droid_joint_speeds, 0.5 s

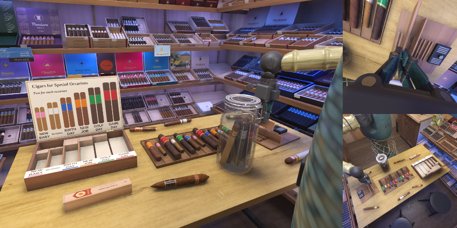R joints 102 94 68 114 85 81 -149, 528 -610 858, 0 0 -100, -18 -98 0, 4. Torso joints 632. Base. Camera 156 228 1189, 70 -62 -36, -66 -75 1

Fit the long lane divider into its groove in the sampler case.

[-0.05, -0.40, 0.03, -0.02, 0.05, -0.06, 0.42, 1.00, -0.005, 0.000, 0.000, 0.000]
